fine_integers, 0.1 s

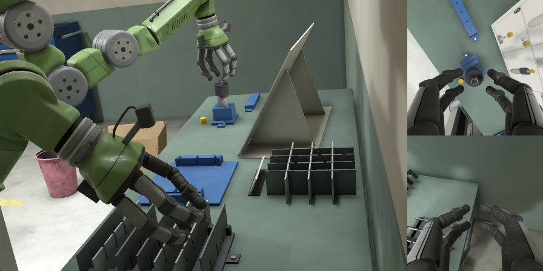R 599 -303 167, 69 16 -71, 23 -97 0, 17, tips 18 -16 146, 18 17 146, -18 17 146, -18 -17 146. L 434 615 149, 10 11 -99, 86 -50 4, 44, tips 18 30 147, 18 -30 147, -18 -29 147, -18 30 146. Base. Camera 798 -843 469, -27 91 -32, 96 25 -12
59887,-30296,16717,-28063,-3285,-11628,1710,1842,-1637,14618,1842,1673,14615,-1842,1672,14615,-1842,-1670,14615,43391,61452,14891,-26819,-15422,-2214,4369,1842,2996,14687,1842,-2973,14670,-1842,-2933,14657,-1842,2964,14648,0,0,0

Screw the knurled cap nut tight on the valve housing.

59914,-30297,16697,-28061,-3287,-11634,1739,1842,-1657,14625,1842,1705,14625,-1842,1704,14625,-1842,-1701,14625,43263,61438,14429,-26661,-16453,-684,4404,1842,2978,14677,1842,-2959,14668,-1842,-2954,14644,-1842,2986,14635,5,-3,-3
